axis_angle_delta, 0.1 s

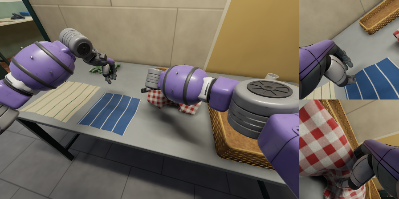R 663 -1 81, 13 -53 -84, 99 0 15, 54, tips 23 11 125, 20 80 125, 4 79 126, -12 73 122. L 599 321 158, 0 0 -100, -100 0 0, 22, tips 15 -28 124, 21 -65 126, 4 -65 125, -12 -66 122. Base. Head 14 43. Camera 181 20 470, 71 18 -68, 25 -97 0

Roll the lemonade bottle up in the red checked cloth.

right position: -1.1 0.1 -0.7; rotation: -0.89 0.19 -0.41 1.2; gripper: 3.9; thumb: -0.3 5.3 -1.9; index: 0.0 -3.0 -0.7; middle: 0.0 -1.8 -0.5; ring: 0.0 -0.6 -0.1
left position: 0.0 0.0 0.1; rotation: -0.07 -0.99 0.09 0.1; gripper: 2.3; thumb: 0.0 0.1 0.0; index: 0.0 0.0 0.0; middle: 0.0 -0.1 0.1; ring: 0.0 0.1 0.0
base: 0.0 0.0 0.0
